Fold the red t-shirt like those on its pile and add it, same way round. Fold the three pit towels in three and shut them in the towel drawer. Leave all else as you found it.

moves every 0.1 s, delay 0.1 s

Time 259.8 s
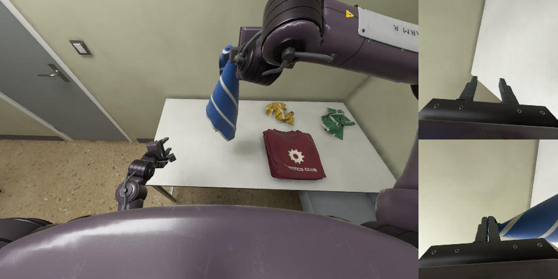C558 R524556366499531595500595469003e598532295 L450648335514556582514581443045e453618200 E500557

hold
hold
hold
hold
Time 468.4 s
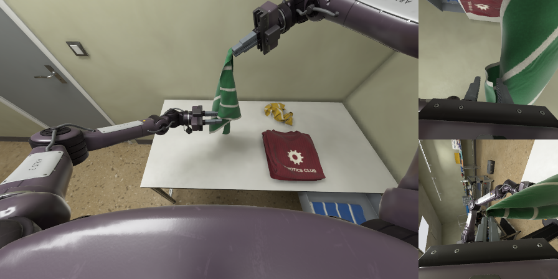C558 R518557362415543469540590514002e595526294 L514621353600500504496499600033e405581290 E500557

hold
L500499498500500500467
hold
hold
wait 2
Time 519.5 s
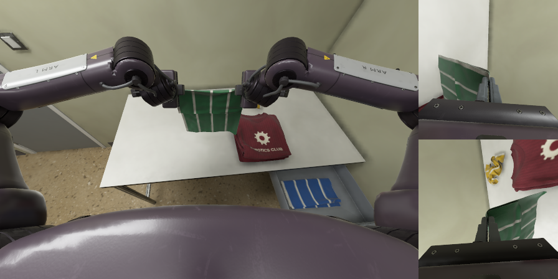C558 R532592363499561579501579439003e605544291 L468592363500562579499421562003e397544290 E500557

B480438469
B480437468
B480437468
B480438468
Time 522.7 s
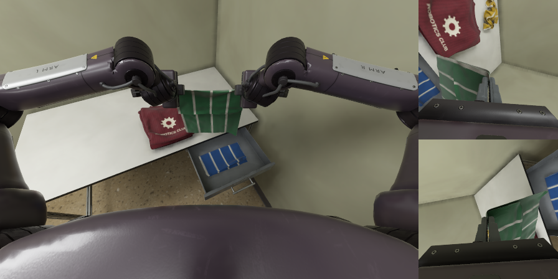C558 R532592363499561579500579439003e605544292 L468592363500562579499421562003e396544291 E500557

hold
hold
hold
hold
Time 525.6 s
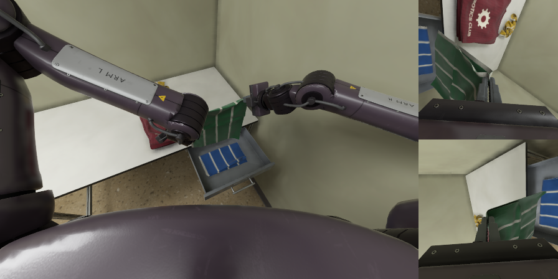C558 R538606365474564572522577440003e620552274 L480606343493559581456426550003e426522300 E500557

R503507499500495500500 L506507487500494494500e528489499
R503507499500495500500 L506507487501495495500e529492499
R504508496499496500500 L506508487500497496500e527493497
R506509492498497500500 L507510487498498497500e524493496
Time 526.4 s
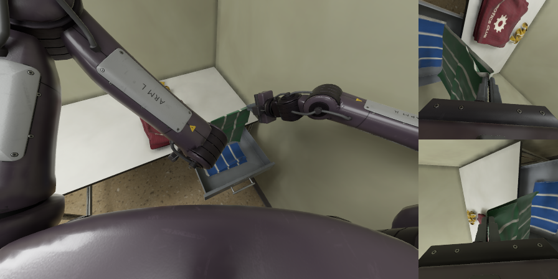C558 R544614361468567567529575440003e624554267 L487615333493562578443433548003e450513298 E500557

R510512487498500499500 L509512487497502499500e515501498
R509512487498500499500 L509512487497501498500
R509512487498500499500 L509512487497501498500
R509512487498500498500 L509512487497502498500
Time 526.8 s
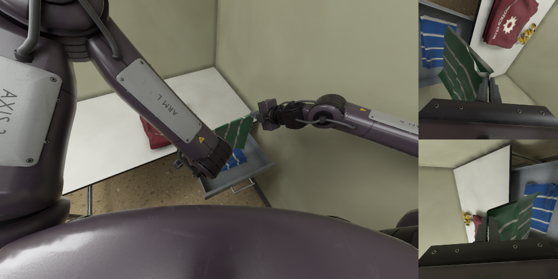C558 R549621355468569565530572437003e626555261 L492621328496566575443437553003e459515298 E500557

R509512487498500498500 L509512487497502499500
R509511487498500499500 L509512486497502499500e504514506
R510511487498500499500 L509512486497502498500e502514506
R509512487497500499500 L509512487497501498500e505512504
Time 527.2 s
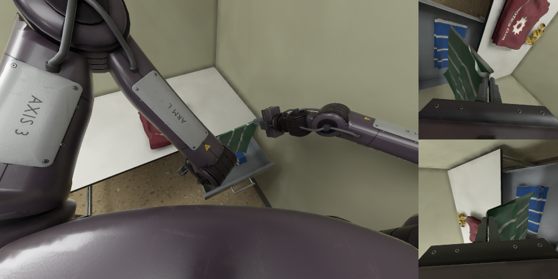C558 R553626351470572563531570435003e628555258 L496626323499569572443440557003e461519299 E500557

R509512487497500499500 L509512487497501498500
R509512487498500499500 L509512487497502498500
R509512487498500499500 L509512487497502499500
R509511488498500499500 L509512487497501499500
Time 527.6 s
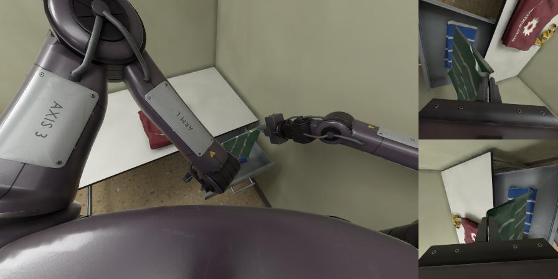C558 R558632345471575560532566432003e629555252 L501632317503573568444445561003e465524301 E500557

R508513489498500499500 L508513488497501498500
R506514490 L506514489
R503516493499500499500 L503516492499501500500e505518504
R502516496 L501516496e502520505
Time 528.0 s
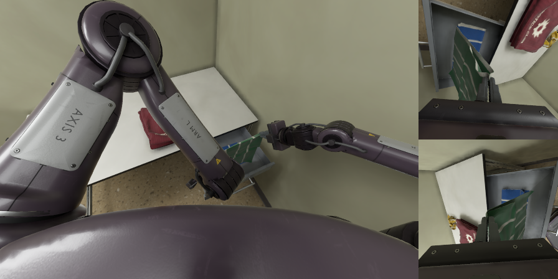C558 R561639341472577558533564431003e629556250 L504639313505575566444447564003e468531302 E500557

R500510498 L499510498
hold
hold
L499499498
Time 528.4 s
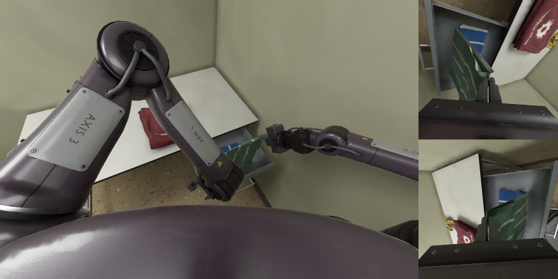C558 R562642341472577557533564431003e629557251 L504642313505575566444447564003e469534302 E500557

hold
hold
R498499500
R497498500 L498500499
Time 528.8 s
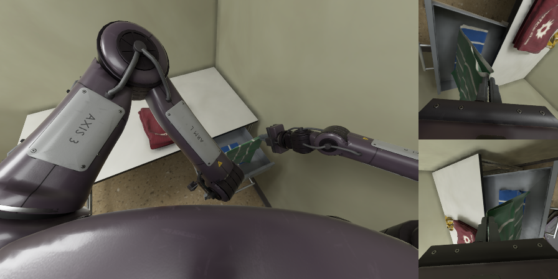C558 R562642341472577558533564431003e629557251 L504642313505575566444447564003e469534303 E500557

L498500499
hold
hold
hold
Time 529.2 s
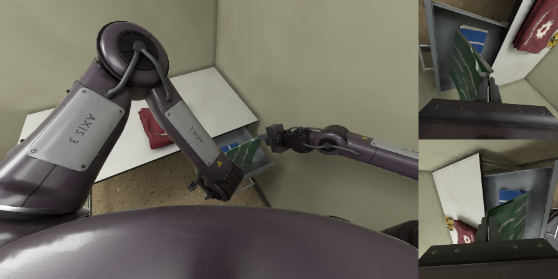C558 R561641341472577558533564431003e629557251 L504642313505575566444447564003e468534303 E500557

hold
hold
hold
hold
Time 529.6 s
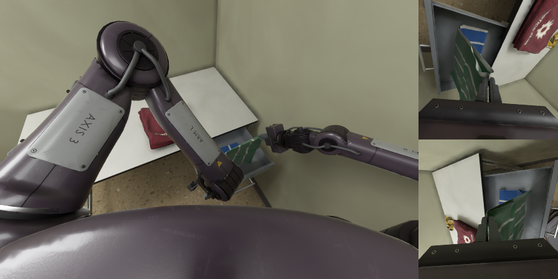C558 R561642341472577558533564431003e629557251 L504642313505575566444447564003e468534303 E500557

hold
hold
hold
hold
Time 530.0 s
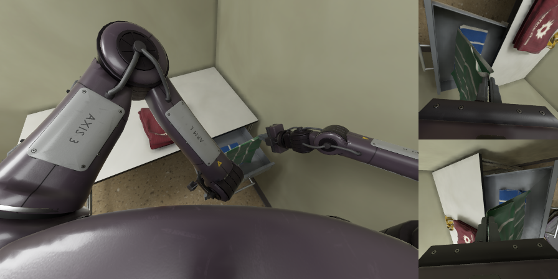C558 R561642341472577558533564431003e629557251 L504642313505575566444447564003e468534303 E500557

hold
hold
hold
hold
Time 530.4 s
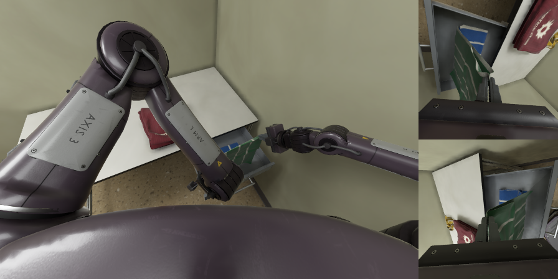C558 R561642341472577558533564431003e629557251 L504642313505575566444447564003e468534303 E500557

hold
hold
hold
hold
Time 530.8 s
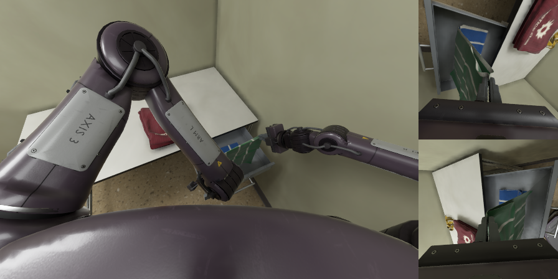C558 R561642341472577558533564431003e629557251 L504642313505575566444447564003e468534303 E500557

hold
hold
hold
R498504502501500500500 L497504502e495505503
R497509505 L496508505499500501500e489511506
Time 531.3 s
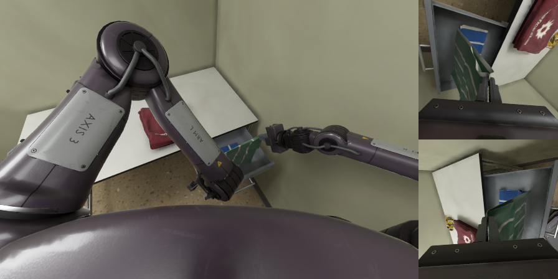C558 R561642341472577558533564431003e629557252 L504642313505575566444447564003e468535303 E500557

R496510507 L496509507499499502500e489512506
R496509507 L495509508499499502500e490510505
R495508507 L495507508499500501500e485509506
R494506508499500499500 L495506508499501501500e483508506
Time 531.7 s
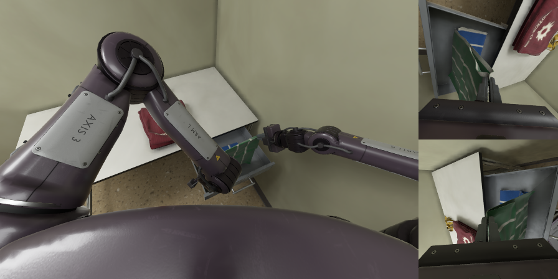C558 R560646344472576558533564431003e628559256 L502646317502576565445447564003e462539305 E500557

R494505509 L494506508499501501500e484507505
R494504510499500499500 L494506509499500501500e486507504
R495505509 L494505510499500502500e485508504
R495505509499500499500 L494506509498500502500e485509504
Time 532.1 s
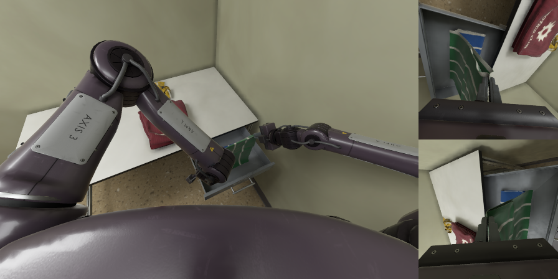C558 R558649349473578557534563430003e625561263 L500649321501577563446447565003e456543307 E500557

R494507508 L495506508e486508503
R494507509499500500500 L495507508499500501500e486509502
R495506508 L494507508499501501500e487508503
R495506508 L494507508499501501500e487507502
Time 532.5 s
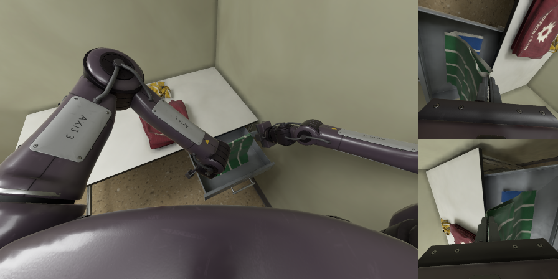C558 R556652353473579555534562429003e623562268 L498652325499579562448447567003e450546308 E500557

R495507508500500499500 L495508507499500501500e489510502
R495508507499500499500 L495508508499500502500e491510501
R495508508 L495507508
R495507508 L495507508499500501500
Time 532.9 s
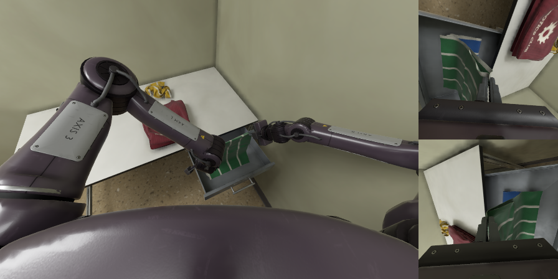C558 R554656357473580554535561428003e620565273 L496656330498580560449447568003e446550309 E500557

R495507508499500499500 L494507508499500501500
R494507508 L494507508499500501500e491507500
R494506508 L495508508499500501500e491510500
R495507508e490504512 L495508508499500502500e494511500
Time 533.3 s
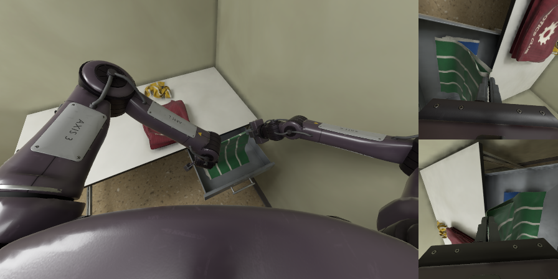C558 R552660361474580554535560428003e616567277 L494660334496581559450447569003e443553309 E500557

R495507508 L495507508499500502500e493509501
R495507508 L495507507499500501500e491509500
R495508507499500499500 L495508507499500501500e493510499
R495507508 L494508508499500501500e494508499
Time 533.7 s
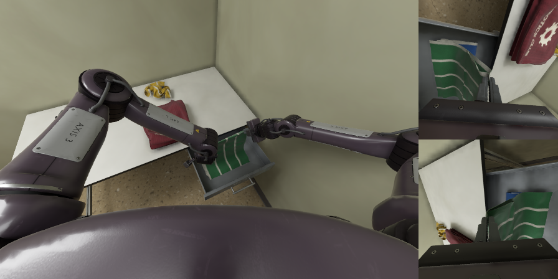C558 R550664365474580553535559428003e612569281 L492664337494582557452447570003e440557308 E500557

R495508508 L495508508499500501500
R495508507 L495508508
R495508507 L495508507499501501500
R496507508 L495508507499500501500e495509499
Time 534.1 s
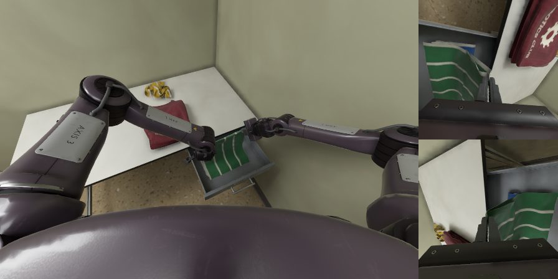C558 R548668369474581553536559427003e609571284 L490668341493582556452448571003e439559308 E500557

R495507508499501500500 L495508507499500501500e494512498
R494507508 L494508508499500501500e496510498
R494507508500500499500 L495508508499500501500
R495508507 L495508507
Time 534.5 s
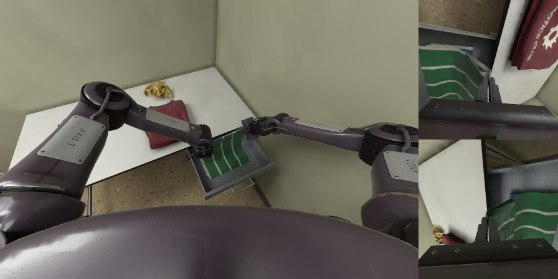C558 R546671373475582552535558426003e604573288 L489672345491583555454448572003e438563307 E500557

R496509506 L496508507500501501500
R496508507500500500500 L496508507500500501500e500510498
R495508507 L496508507499500501500e498513497
R495508507 L494509507e498512497
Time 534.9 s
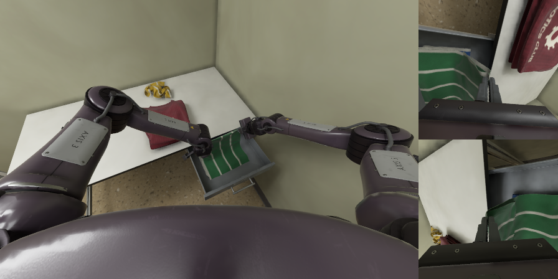C558 R544676377475582552536558427003e599576291 L487676349490584554455448572003e437567307 E500557

R495508507 L494509507500500501500
R495508507 L495509507500500501500
R496508507 L496508507500500501500
R496507506 L496507506e501509498
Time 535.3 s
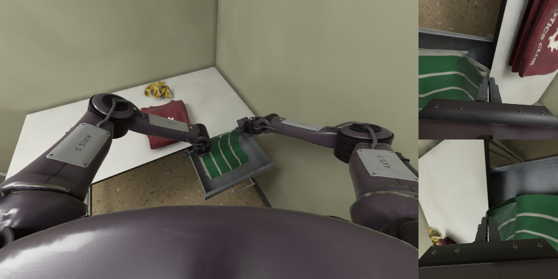C558 R542680381475582552536558426003e594579293 L485680353488584553456448573003e438569306 E500557

R497504503 L497504503
L498501500500500500500
hold
hold
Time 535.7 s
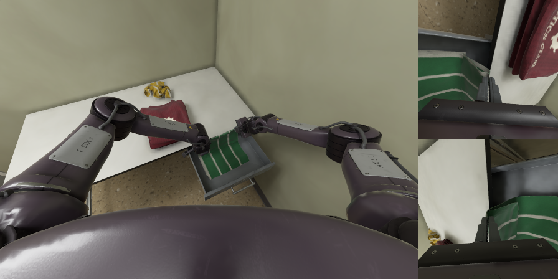C558 R542682382475582552536558426003e592580293 L484682354488584553456448573003e438571305 E500557

hold
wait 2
R500499499
hold
hold
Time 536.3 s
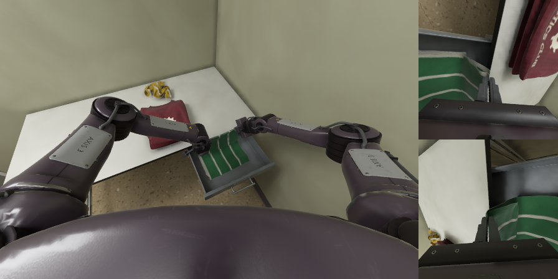C558 R542682382475582552536558427003e592580293 L484682354488584553456448573003e438571305 E500557

hold
R503502491499500500500 L502502492499500500500
R506506484498500499500 L506505485498500499500
R507507482498500499500 L508507482498501499500
R507506482498500499500 L508507482498501499500
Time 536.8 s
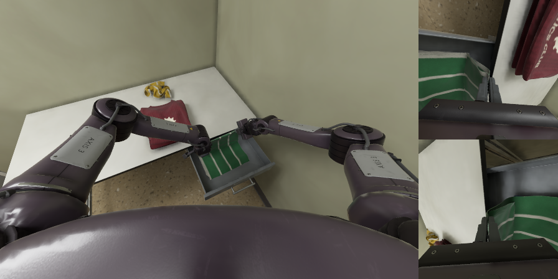C558 R544684378476583550536556425003e595580291 L486683350489585552456449574003e438573305 E500557

R507507482497500499500 L507507483497500499500
R506507483497500498500 L507507484497500499500
R506509483497500498500 L506509484497501499500
R507511484496500498500e499500500 L506510484497501498500
